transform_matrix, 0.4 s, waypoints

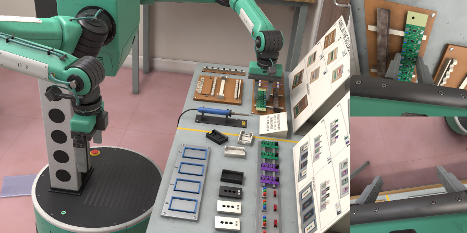R 208 -661 928, 0 0 -100, 0 100 0, 110. L 631 -50 805, 0 0 -100, -100 0 0, 31. Base. Camera 543 -1580 1621, -12 85 -52, 99 16 3
right matrix: -1.000 0.000 -0.002 0.208 0.000 1.000 0.001 -0.661 0.002 0.001 -1.000 0.928; gripper: 0.110
left matrix: -0.005 -1.000 -0.004 0.631 -1.000 0.005 0.004 -0.050 -0.004 0.004 -1.000 0.805; gripper: 0.031
base: 0.000 0.000 0.000

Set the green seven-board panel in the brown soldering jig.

right matrix: -1.000 0.000 -0.001 0.208 0.000 1.000 0.000 -0.661 0.001 0.000 -1.000 0.928
left matrix: -0.005 -1.000 -0.004 0.610 -1.000 0.005 0.004 -0.044 -0.004 0.004 -1.000 0.828; gripper: 0.028
